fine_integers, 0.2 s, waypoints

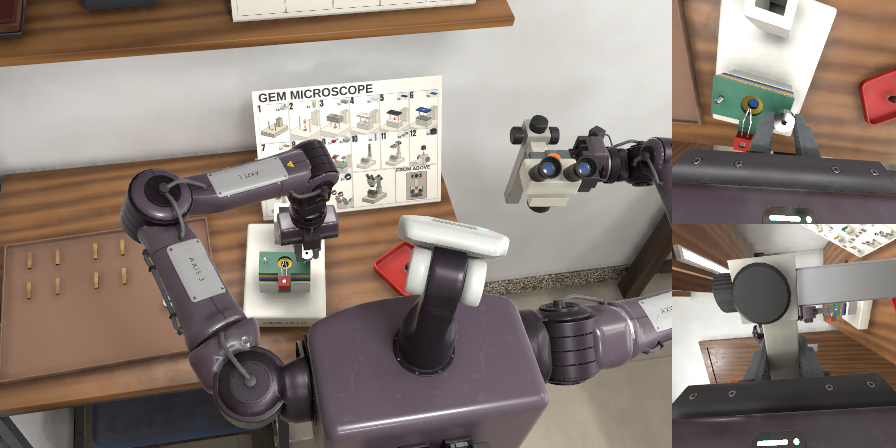R 483 -348 345, 15 99 0, 0 0 -100, 30. L 475 79 151, 1 0 -100, 4 -100 0, 23. Base. Camera -357 224 1404, 58 -14 -81, -17 -98 4
48306,-34798,34493,-15713,1191,-1199,2974,47526,7897,15142,31407,681,109,2303,0,0,0

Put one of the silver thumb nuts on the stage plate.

48240,-34755,34819,-15693,1209,-1185,0,47120,8081,14878,31369,673,21,0,-14,11,2
